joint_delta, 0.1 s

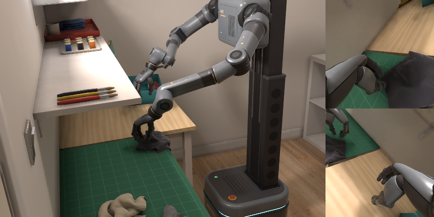R joints 43 40 -66 100 24 -63 62, 588 -45 920, -2 -2 -100, 97 23 -2, 45, tips 17 16 123, 26 77 125, 6 78 125, -15 77 121. L joints 40 46 -51 63 81 -36 -24, 677 295 838, 2 -2 -100, -83 55 -3, 14, tips 16 -32 124, 25 -62 124, 6 -62 124, -14 -62 121. Torso joints 757. Base. Camera 970 1757 1581, -24 -90 -38, -96 28 -6

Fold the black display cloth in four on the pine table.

R500500500500500500500501t500500500i500499500m500500500r500499500 L511486498474506493488510t500505500i500496500m500496500r500496500 B500500500
